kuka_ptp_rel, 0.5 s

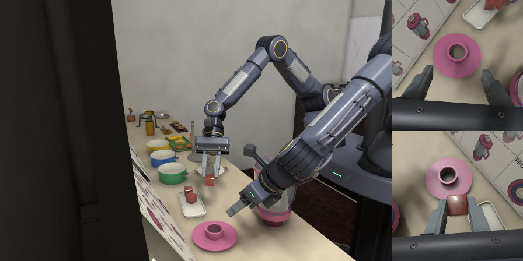R joints -21 55 -23 80 56 37 84, 629 -12 150, 32 56 -76, 87 -49 1, 29. L joints 4 47 -11 80 39 45 78, 620 178 147, 31 -57 -76, -88 -48 0, 70. Torso joints 512. Base. Camera 937 769 572, -30 -90 -31, -94 33 -3

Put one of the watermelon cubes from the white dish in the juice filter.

R: PTP_REL {A1 -11.29, A2 -11.26, A3 -2.67, A4 9.22, A5 -5.46, A6 2.63, A7 5.67}
R: GRIP(26.7)
L: PTP_REL {A1 0.05, A2 0.11, A3 0.02, A4 -0.06, A5 0.02, A6 -0.02, A7 -0.05}
